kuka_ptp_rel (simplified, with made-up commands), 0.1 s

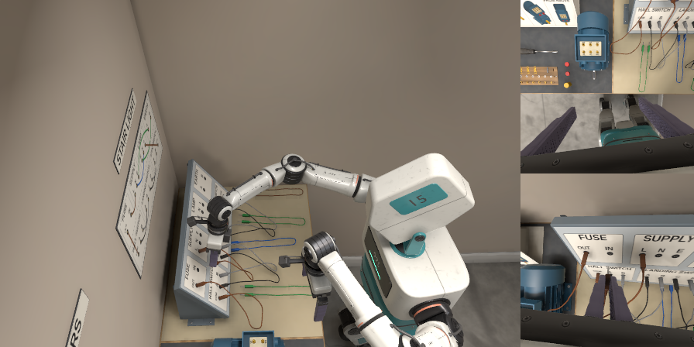R joints 101 27 -94 60 99 -83 48, 639 -184 1052, 18 14 -97, -24 -95 -18, 10. L joints 138 23 -100 93 -45 98 -111, 366 75 1229, 0 0 -100, 0 -100 0, 128. Torso joints 388. Base. Camera 580 608 2427, -9 -64 -76, -99 17 -2

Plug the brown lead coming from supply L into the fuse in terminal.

R: PTP_REL {A1 -0.52, A2 -1.42, A3 0.06, A4 -2.93, A5 0.01, A6 0.12, A7 -1.53}
R: GRIP(0.0)
L: PTP_REL {A1 0.03, A2 -0.04, A3 0.02, A4 -0.14, A5 0.03, A6 0.10, A7 -0.05}
